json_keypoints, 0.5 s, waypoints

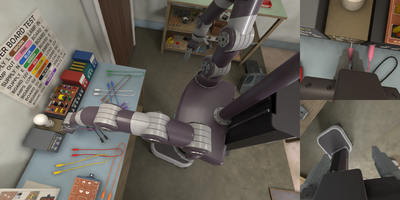R 189 -353 225, 0 0 -100, -34 -94 0, 94. L 689 323 48, 48 10 -87, 20 -98 0, 11. Base. Camera 194 350 872, 15 -42 -90, -92 -39 4
{"right": {"points": [189.8, -353.1, 345.1, 208.8, -299.9, 224.9, 170.1, -407.1, 225.3]}, "left": {"points": [631.5, 311.2, 152.6, 692.3, 308.3, 48.0, 686.0, 338.4, 48.1]}, "base": [0.0, 0.0, 0.000]}

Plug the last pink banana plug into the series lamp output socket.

{"right": {"points": [189.6, -353.2, 345.1, 208.6, -299.9, 224.9, 169.9, -407.2, 225.4]}, "left": {"points": [644.5, 313.8, 152.7, 704.5, 316.2, 48.3, 700.4, 335.8, 48.4]}}
